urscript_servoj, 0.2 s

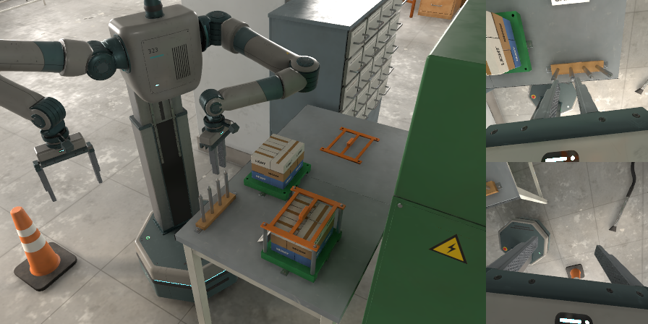R joints -6 111 -6 132 -82 66 -140, 382 -465 283, 0 0 -100, 0 -100 0, 128. L joints 81 16 -93 118 -100 89 129, 449 -9 187, 0 0 -100, 46 -89 0, 34. Torso joints 809. Base. Camera 1457 -525 1070, -68 41 -61, 55 83 -4
servoj([-0.1106, 1.9435, -0.1087, 2.2967, -1.4268, 1.1598, -2.4460]) # right
rq_move(0) # right
servoj([1.4213, 0.2802, -1.6288, 2.0613, -1.7477, 1.5529, 2.2596]) # left
rq_move(188) # left
set_torso([0.809])
set_base([0.000, 0.000, 0.0000])

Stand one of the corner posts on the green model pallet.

servoj([-0.1185, 1.9454, -0.1009, 2.2963, -1.4256, 1.1597, -2.4438]) # right
servoj([1.4207, 0.2831, -1.6283, 2.0610, -1.7472, 1.5513, 2.2562]) # left
set_base([-0.006, -0.028, 0.0986])
